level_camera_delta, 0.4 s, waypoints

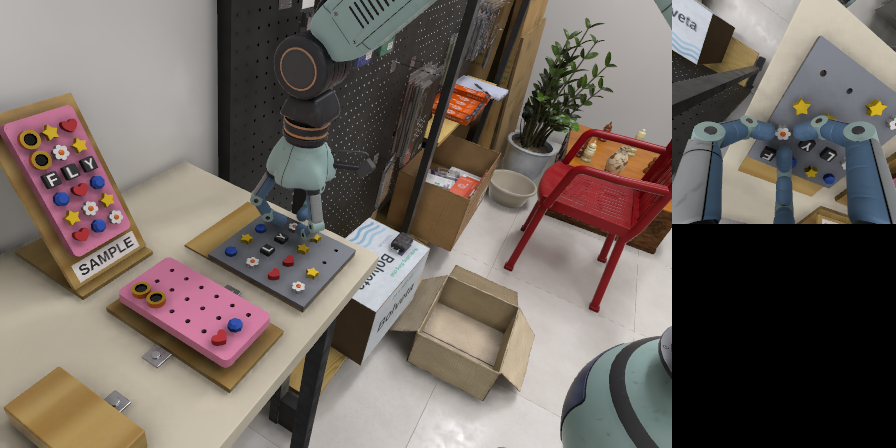R 1 443 567, 0 100 -1, -50 0 -87, 24, tips 0 -20 133, 17 10 133, -17 10 132. Base. Camera 464, 9 60 79, 99 -15 0

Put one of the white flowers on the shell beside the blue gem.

R500510501500500500486t500505500i493496500m507496500 B500500500
